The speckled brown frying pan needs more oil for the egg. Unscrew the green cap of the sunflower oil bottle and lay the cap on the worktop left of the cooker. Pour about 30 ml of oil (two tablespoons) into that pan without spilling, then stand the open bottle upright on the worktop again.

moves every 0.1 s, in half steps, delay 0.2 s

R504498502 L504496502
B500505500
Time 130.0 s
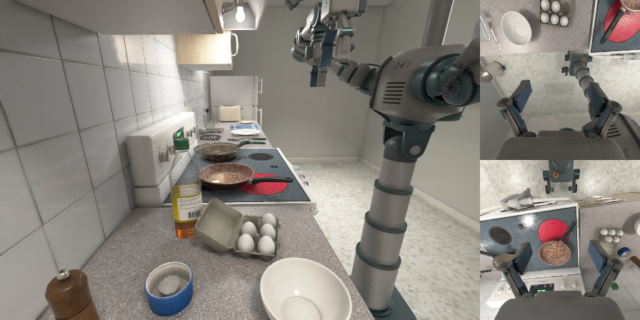C518 R566498451500600500491500400096e573458530 L549489377501600500508500600096e606441321

B500518500
B500534500
L501502483 B500546500
B500551500
B500548500
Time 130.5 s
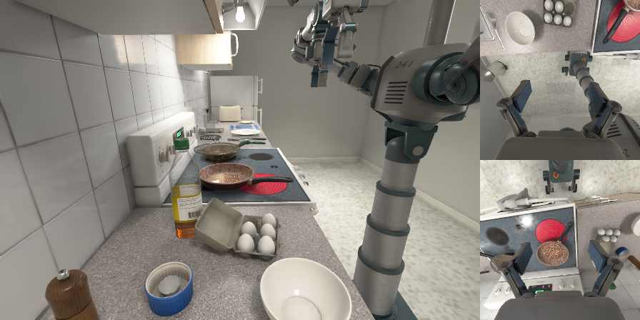C518 R565498443500600498491498400096e571457516 L548488368501600499508501600096e605442308

B500538500
B500521500
hold
hold
hold
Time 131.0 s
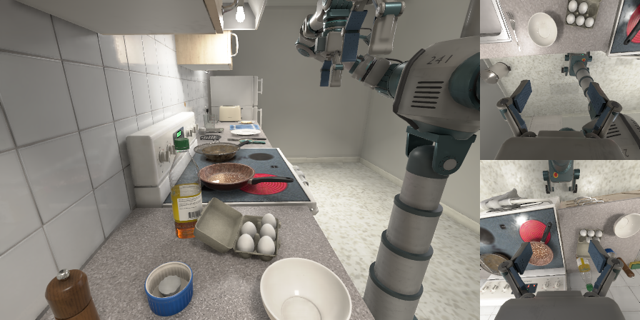C518 R563498416500600502491502400096e571458501 L546490341501600503508497600096e603440292

hold
hold
hold
R500496467
hold
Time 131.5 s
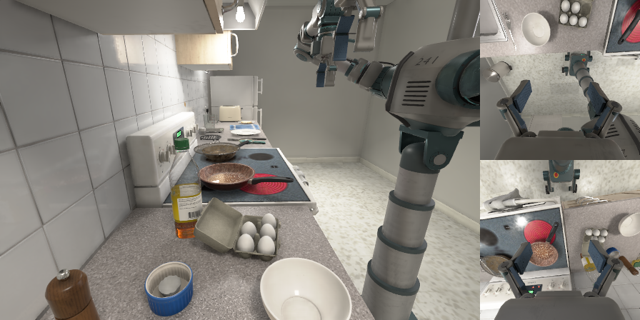C518 R564498427500600499491499400096e571458502 L547488352501600499508501600096e603441293

hold
hold
R504498511 L504496511 B500499500
R505500509496500498500
R505504494492502494500
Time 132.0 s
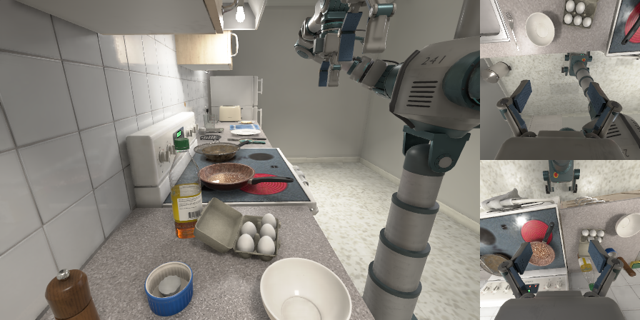C518 R564498421500600500491500400096e570458500 L546489346501600501508499600096e603441292

R506510474488504492500e492508489
R506514459483504490500e493506488
R507516448478506485500e489512490
R509518438474510481500e485520489
R507518428469512477500e483526490
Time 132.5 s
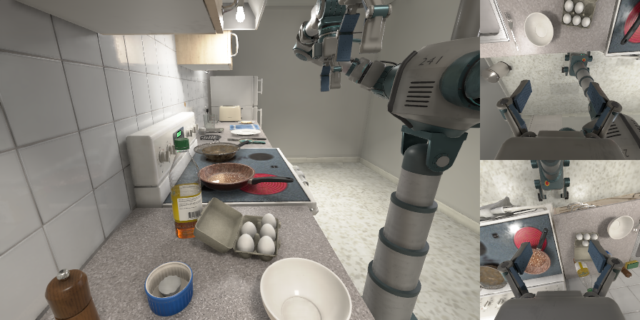C518 R564502414509599487487488401096e569460499 L546489348501600500508500600096e603441292

R505516423464516474500e483530490
R500514416460520472500e483532490
R493512411456526471500e482536487
R484506406455530468500e480540486
R474502404454536467500e481542484
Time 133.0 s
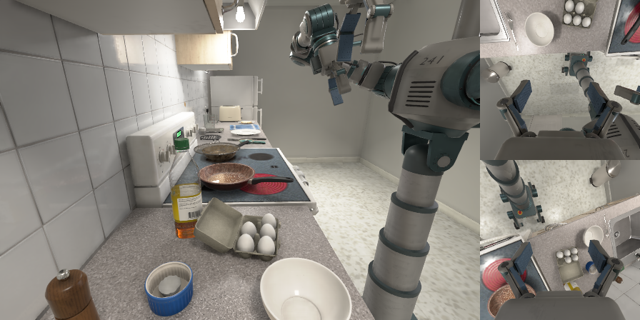C518 R564507391527584453466463414096e564467495 L546489347501600500508500600096e603441292

R460500406454542467500e482544483
R444500412454546467500e482548483
R429502420454550467500e483550481
R415508431455556468500e484552482
R402516445460560468500e485556480
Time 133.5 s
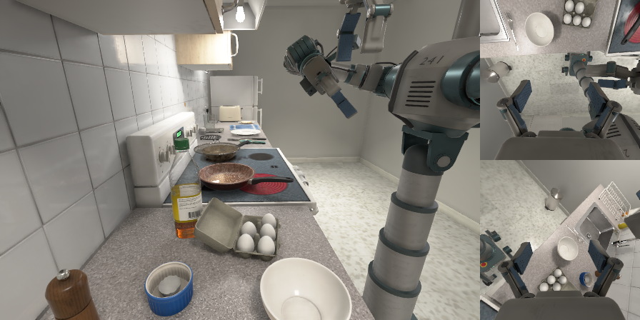C518 R551508366522548415426452453096e559478489 L546489347501600500508500600096e603441292

R393524461462562469500e488552479
R387534478464566472500
R385546497470568475500
R389554514473566476500
R396562528476566480500
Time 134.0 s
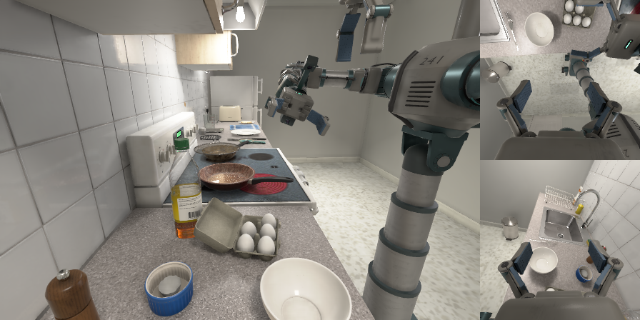C518 R521516356477517404406471517096e556491484 L546489347501600500508500600096e603441292

R404568543479566484500e497546474
R419572555483564485500e499542475
R431572562486560487500e499540473
R444570567489556490500e501540474
R457564568492552494500e502536477
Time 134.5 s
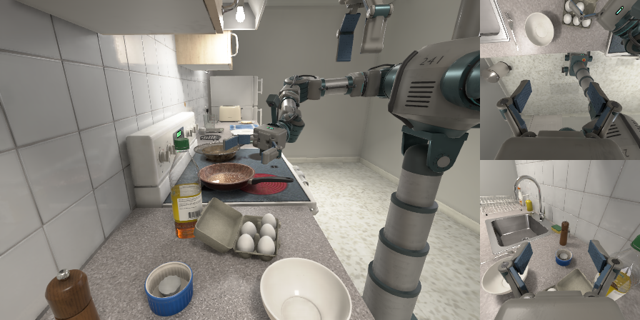C518 R496535367430509429429493570096e555503478 L546489347501600500508500600096e603441292

R469560567495548496500e503534479
R478552565497544496500e503530479
R485544559497538496500e503524484
R493536552499532497500e503522484
R497528543500526500500e503522484
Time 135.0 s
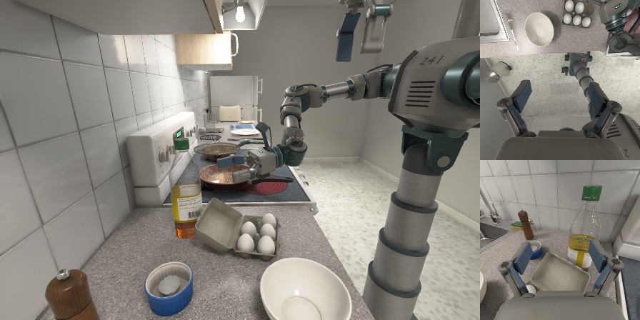C518 R488551384408510463463500593096e556511474 L546489347501600500508500600096e603441292

R501520531500518500500e502512490
R503512521500512500500
R503502512500508500500
R502498505
hold
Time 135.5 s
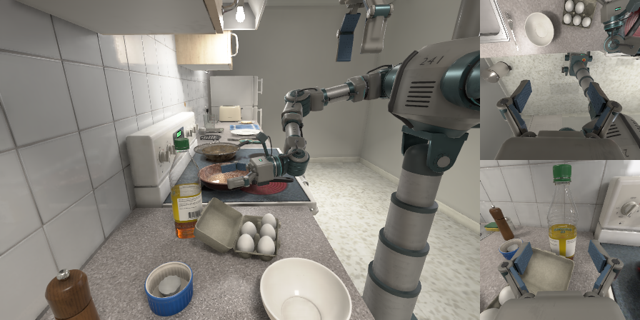C518 R487557391403511478478500598096e557514472 L546489347501600500508500600096e603441292

hold
hold
hold
R503496504
R505494504
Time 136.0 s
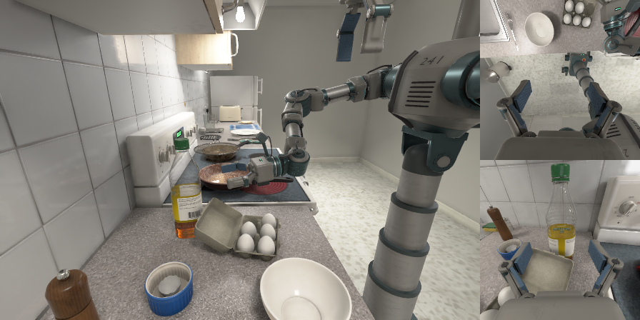C518 R487557391403511478478500598096e557514472 L546489347501600500508500600096e603441292

hold
hold
L503496504500500500466
R492500498 L503498508500506500500
R478504496 L502498514500514500500
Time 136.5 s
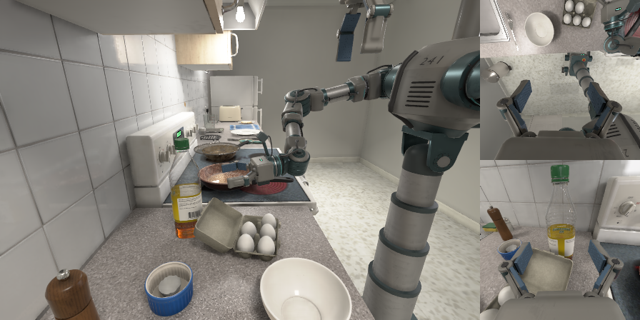C518 R487557392403511478478500598096e557514473 L546489347501600500508500600093e603441292

R458512491500502500500 L501502522500522500500
R441518485500504500500 L498504532500528500500
R431520483500504500500 L496506540500532500500
R428518484 L496506547502532501500
R431514487500502500500 L497506549502532501500
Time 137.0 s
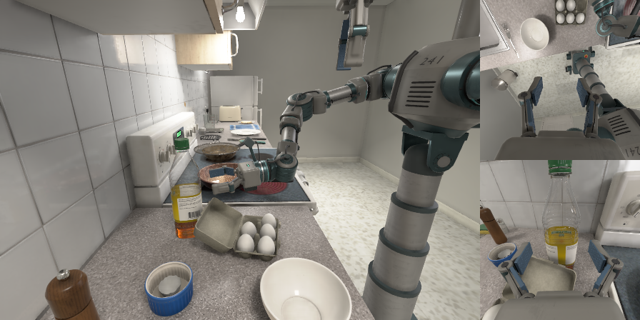C518 R474561388402511481481500598096e558519463 L545490354501600500529500596062e599440295

R437508488 L498506547500532500500e462504520
R450502490 L499506544500532500500e456516513
R460498492 L498506537502530501500e459522507
R473494496 L499502526502524501500e468520503
R487494499 L501500516500518500500e478516501
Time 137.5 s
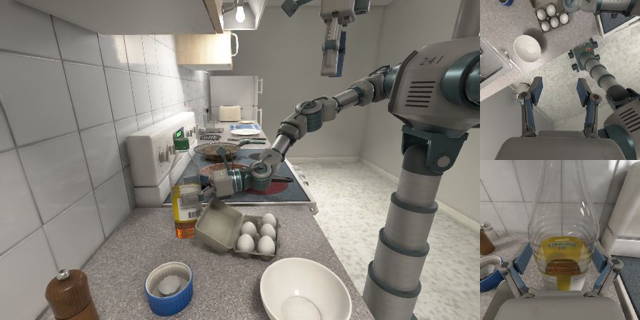C518 R457564385402511482482500598096e563524445 L544493365501600500556499583062e590441300

R497494501 Le487510499
L505498504
R506494505
hold
hold
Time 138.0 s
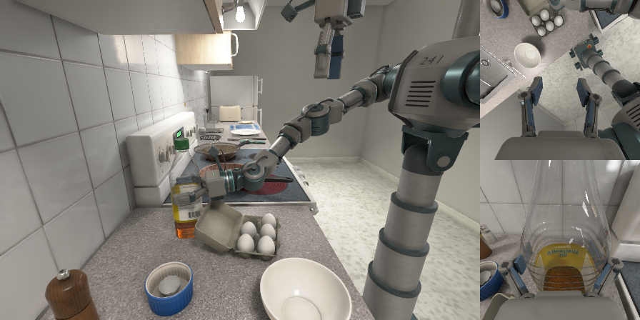C518 R454564384402511482482500598096e565525441 L544493367501600500562499578062e587442301

hold
hold
R507494503 L505494503
R509492504
R508492506 L505494504
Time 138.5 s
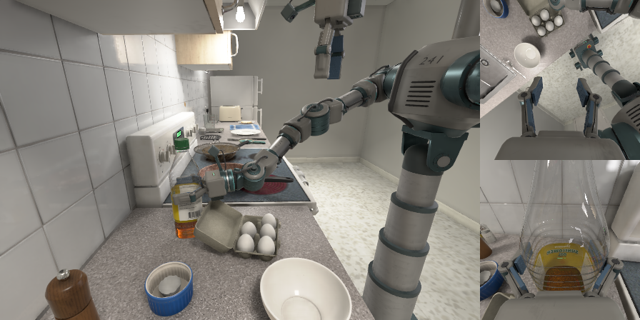C518 R454564384402511482482500598096e564525441 L544493367501600500562499578062e587442301

hold
hold
hold
R513492506
R519488511
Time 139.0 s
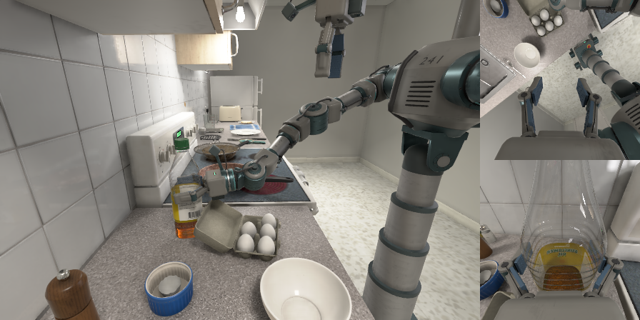C518 R455564385402511482482500598096e564524442 L544493367501600500562499578062e587442301

R520486514
R517490510
R512492508
hold
hold
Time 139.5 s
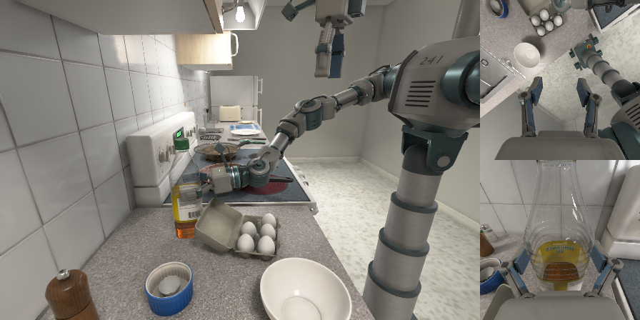C518 R458562386402511482482500598096e561522450 L544493367501600500562499578062e587442301

hold
R504496502
hold
R504496502499500502477
hold
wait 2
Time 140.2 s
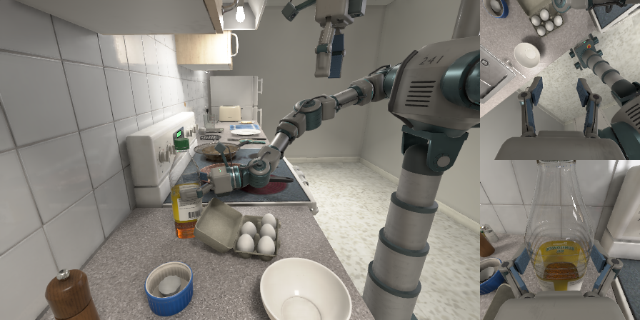C518 R458562386402510482482500598085e561522450 L544493367501600500562499578062e587442301

hold
hold
hold
hold
hold
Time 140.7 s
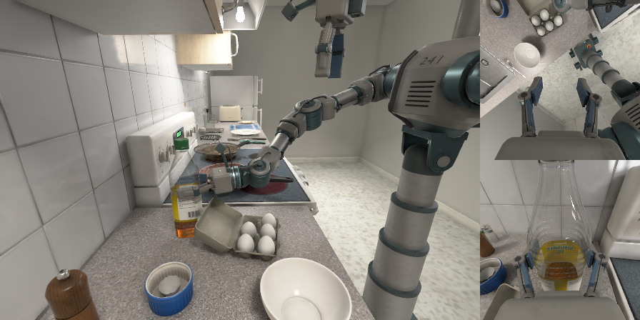C518 R458562386402510482482500598074e561522450 L544493367501600500562499578062e587442301

R504496502
R504494502
R504492502
R504480502
R503462504
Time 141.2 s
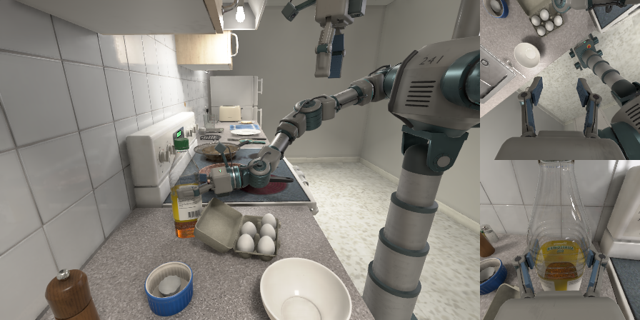C518 R458562386402510482482500598074e561522450 L544493367501600500562499578062e587442301

R505442504e486462516
R505422504e483448518
R505410503
R508408502500498500500
R523420498500494500500
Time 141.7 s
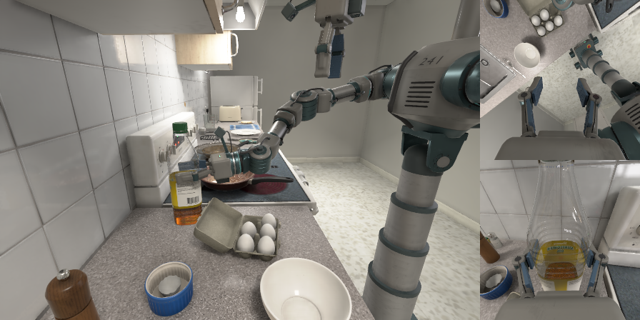C518 R459547386402510482481500598074e557511456 L544493367501600500562499578062e587442301

R543438494500490500500
R563460488498484499500
R584478482497478501500
R598490480499474502500e498482541
R603496478500474500500e500490538
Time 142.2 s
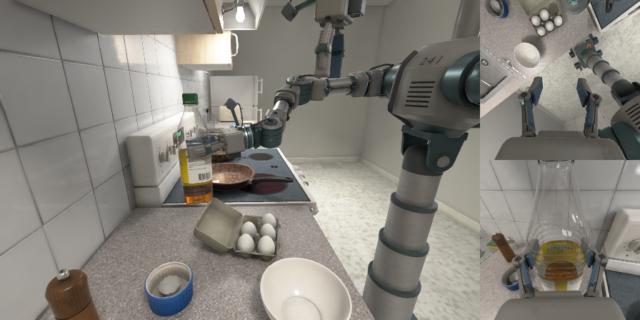C518 R472533383405511470470500595074e555500468 L544493367501600500562499578062e587442301

R602496475500474500500e502494534
R605500474500472500500e501498525
R604494476499472502500e502496528 L504496502
R604498476499472502500e502500523
R604498476500472500500e502500519
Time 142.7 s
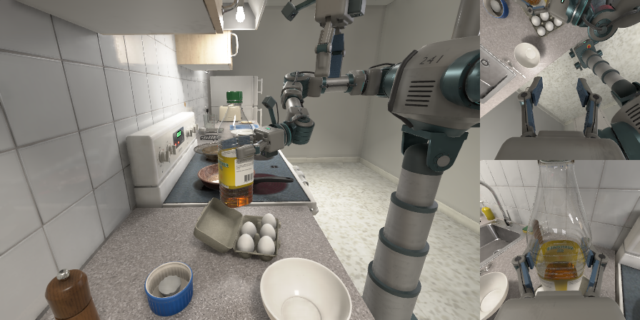C518 R499533376416511447447500585074e555497478 L544493367501600500562499578062e587442301

R604496476498472499500e502502510
R604496476498472499500e501500507
R605496474499472502500e500502504
R601496477499474502500e500506500
R591496481500476500500e500506500
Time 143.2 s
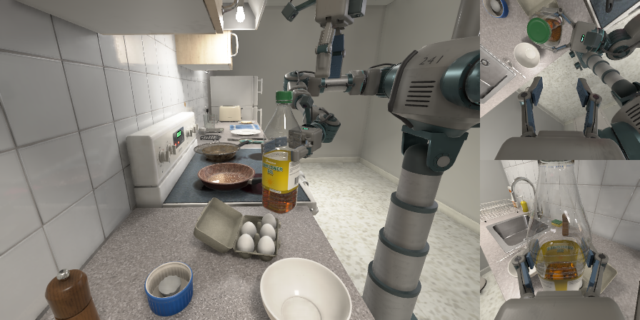C518 R526533369432511428427500569074e556497482 L544493367501600500562499578062e587442301

R571498485500482500500e499504497
R547496489498488499500e499500493
R527498495498492499500e500502496
R512496499
hold
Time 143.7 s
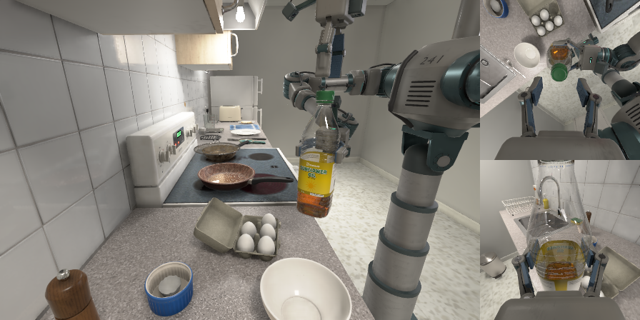C518 R542533365443511419418500558074e555498481 L544493367501600500562499578062e587442301

hold
hold
hold
hold
R501498503
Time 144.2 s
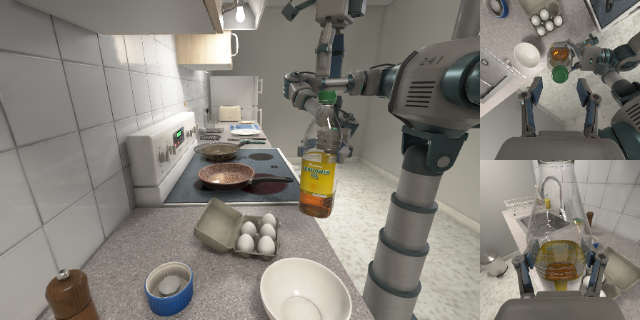C518 R543533365443511419418500557074e555497481 L544493367501600500562499578062e587442301

R499500502
hold
R504496502
hold
hold
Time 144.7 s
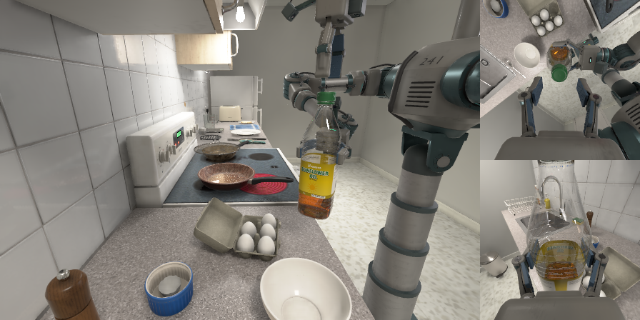C518 R542534365443511419418501557074e555498481 L544493367501600500562499578062e587442301

L503502504
L503510504
L501520503499500502500
L498528504
L500532504
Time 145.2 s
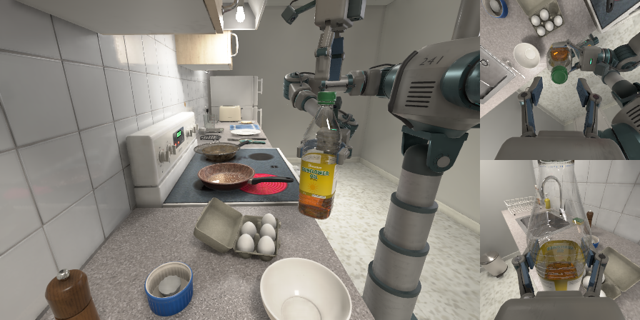C518 R542534365443511419418501557074e555498481 L544496367501600500562500578062e587443300

L501530503
L501522503
L504512502499500502500
hold
hold
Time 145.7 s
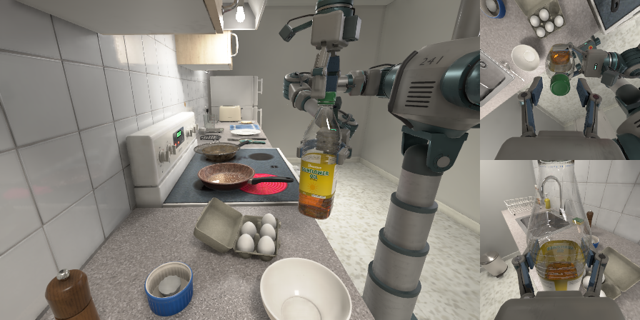C518 R542534365443511419418501557074e555498481 L543503367500600500562500578062e585445300

L503496504
hold
hold
hold
L504498502500500500460
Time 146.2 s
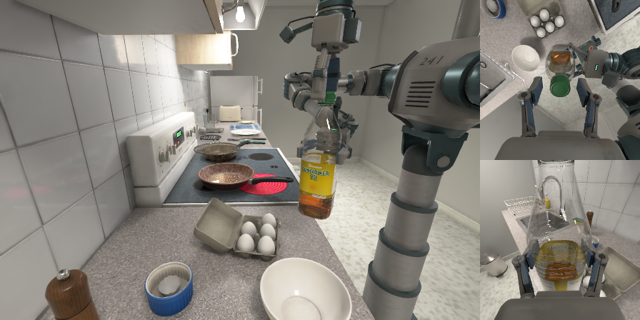C518 R542534365443511419418501557074e555498481 L543503367500600500562500578062e585445300

L504498502500500500460
L504496502500500500462
hold
L503496504
hold
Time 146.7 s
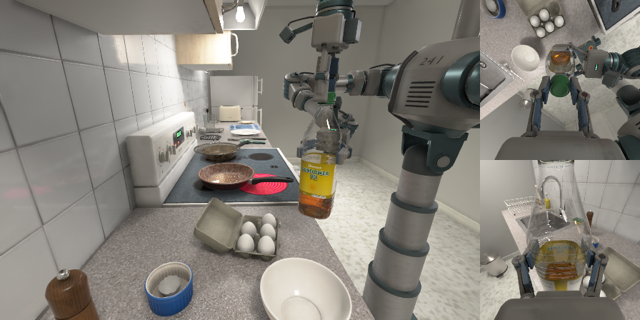C518 R542534365443511419418500557074e555498481 L543503367500600500562500578035e585445300

hold
hold
L504496502500490500500
L504496502500470500500
L503496504499444502500
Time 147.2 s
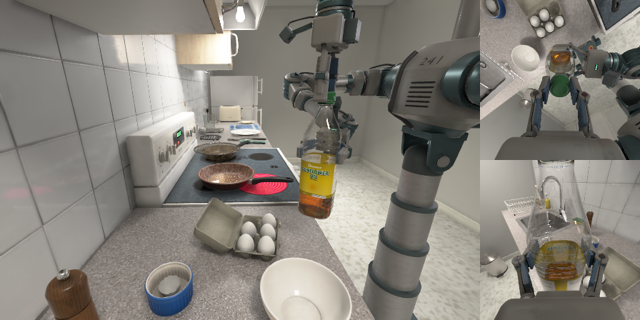C518 R542534365443511418418501557074e555498481 L543503367500600500560500580035e585445300

L505496504502416501500
L505496504502400501500
L505496504502394501500e509484509
L503494504504394502500e500498500
L503496504504394502500e501500498
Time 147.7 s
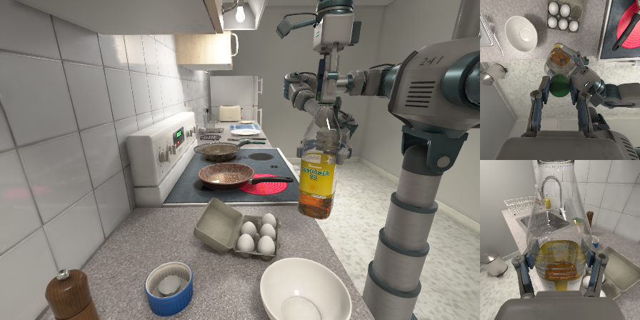C518 R542534365443511418418501557074e556498481 L543503367500600498488502599035e589439303

L503496504504392502500e499502497
L502496505505392503500e494510493
L501494507505394503500e500504496
L501496507505394503500e500504496
L501494507506394505500e498512490
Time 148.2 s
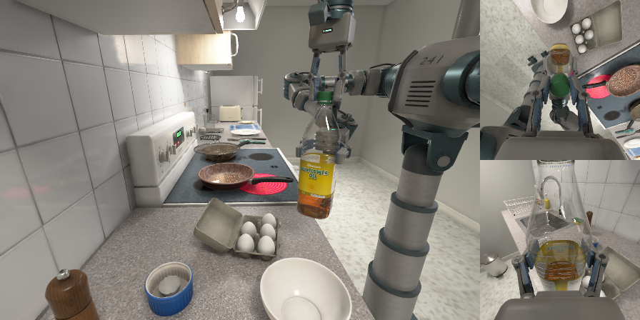C518 R542534365443511419418501558075e556498481 L543503367501600497410502543035e589438304

L501494507506394505500e500508491
L500496504506394505500e498508490
L499494506506394507500e499506493
L499496506504394506500e501506494
L499496506504392506500e503500499
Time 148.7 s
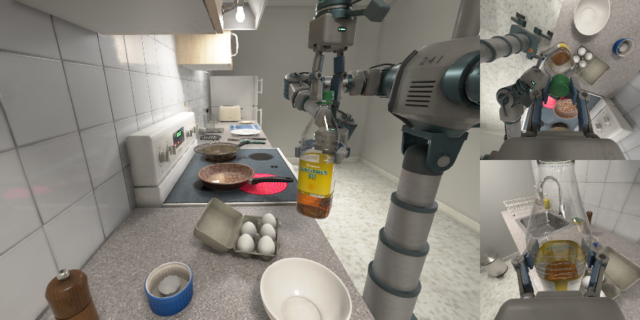C518 R541534365443511419418502558075e556498481 L544503367502600498415501448035e588439303

L497494505504392506500e504500497
L498494504502394505500e496508494
L498494504501394507500e498506495
L498496504501394507500e501502498
L498496504499394506500e498502499
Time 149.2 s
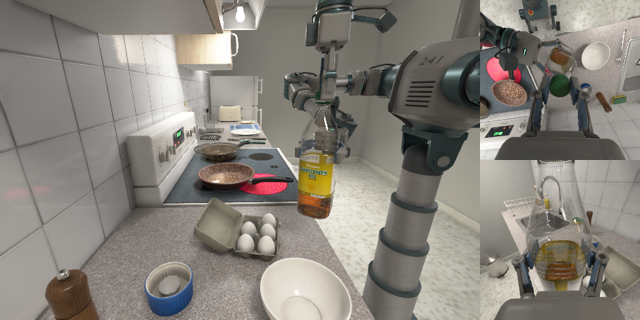C518 R541533365443511419418502558074e556498481 L544503367502600500498500400035e589439303

L498494504499394506500e500500500
L499494502500394504500e498502499
L499496502500394504500e500500500
L499496502498394504500e499500502
L501494503498394504500
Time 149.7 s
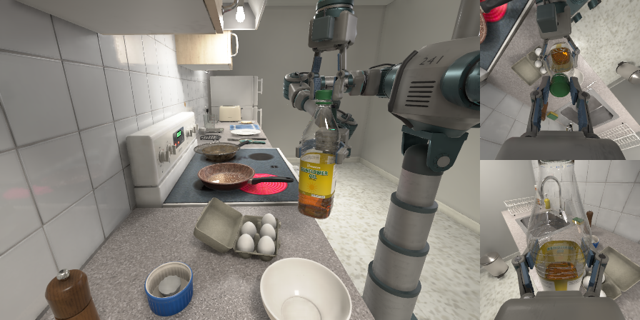C518 R542534365443511419418501558074e555498481 L543503367501600501583499444035e589439303

L503492504499394502500e514476518
L505492504502394501500e516472518
R503496504501500503500 L503492504502406501500e515474520
L504490502500434500500e519470526
L504490502500462500500e521468530
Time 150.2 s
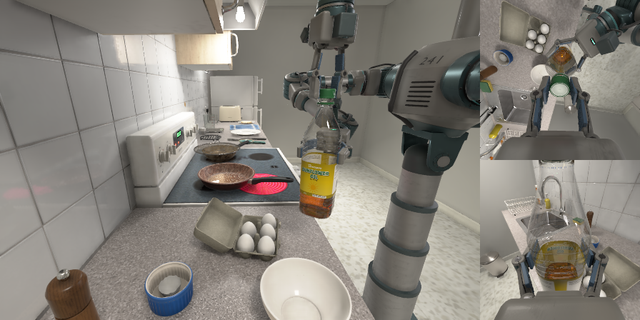C518 R542533365443511418418500557074e555498481 L543502367500600500593500536035e593433307

R504494502 L503492504500484500500e512480521
hold
L504498502
hold
hold
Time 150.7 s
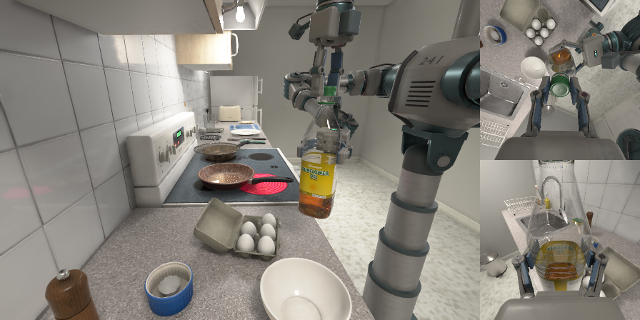C518 R542533365443511419418500557074e555498481 L543501368500600500585500552035e597428311

L504490502
L504482500
L506476492499506502500
R503496504 L505476480499514502500
R498494510497502496500 L506482463498522499500
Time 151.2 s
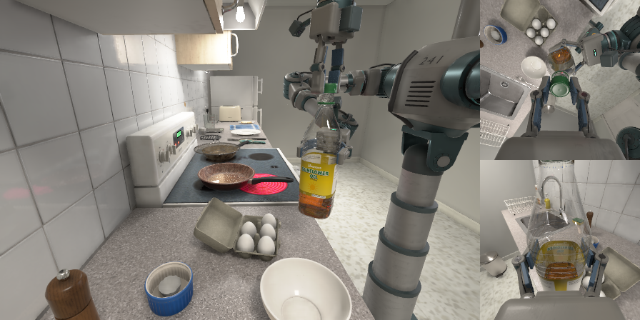C518 R542533365443511419418500557074e555498481 L543498366500600500586500550035e598428310

R490492517494506493500 L509494449498528499500
R480490528492508489500 L509512449500530500500e506536450
R473488538489512486500 L507530457500530500500e497540454
R465488552483516483500 L506558472498528499500e488538465
R458488562481518480500 L505580485497526501500e479536475
